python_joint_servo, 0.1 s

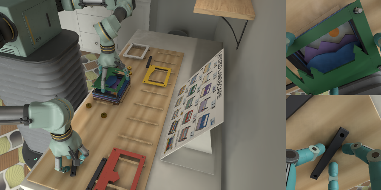R joints 92 69 -105 102 -120 92 -17, 448 -425 846, 0 0 -100, -92 -38 0, 34, tips 0 -25 147, 22 13 147, -22 12 146. L joints 95 9 -96 102 -117 101 -30, 430 -32 914, 0 0 -100, -1 -100 0, 140, tips 0 79 147, 68 -37 147, -68 -37 147. Torso joints 326. Base. Camera 770 -735 1499, -19 73 -66, 96 28 3
right.servo_j([1.607, 1.197, -1.832, 1.775, -2.088, 1.605, -0.291])
right.gripper.move(0.034)
right.move_thumb(0.000, -0.025, 0.147)
right.move_index(0.022, 0.013, 0.147)
right.move_middle(-0.022, 0.012, 0.146)
left.servo_j([1.666, 0.165, -1.683, 1.775, -2.043, 1.755, -0.523])
left.gripper.move(0.140)
left.move_thumb(0.000, 0.079, 0.147)
left.move_index(0.068, -0.037, 0.147)
left.move_middle(-0.068, -0.037, 0.147)
torso.move(0.326)
base.move(0.000, 0.000, 0.000)

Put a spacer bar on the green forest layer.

right.move_thumb(0.000, -0.025, 0.146)
right.move_index(0.022, 0.012, 0.146)
right.move_middle(-0.021, 0.012, 0.146)
left.servo_j([1.657, 0.164, -1.685, 1.773, -2.050, 1.752, -0.521])
left.gripper.move(0.125)
left.move_thumb(0.000, 0.077, 0.147)
left.move_index(0.048, -0.034, 0.151)
left.move_middle(-0.048, -0.033, 0.151)
